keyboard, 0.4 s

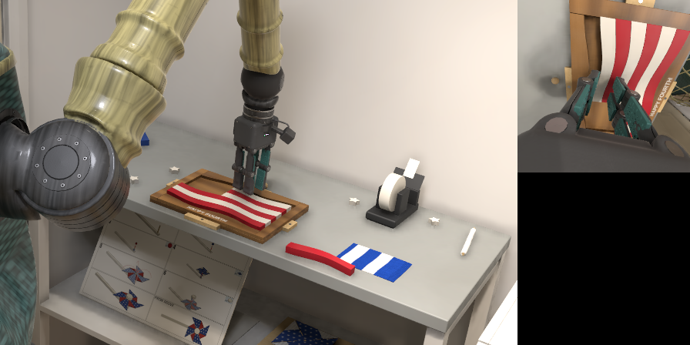R 51 726 1597, -2 100 2, -65 0 -76, 26. Camera 782, 4 40 91, 100 -10 0

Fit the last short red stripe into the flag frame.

> d36 r16 s65 k1 q7 z30
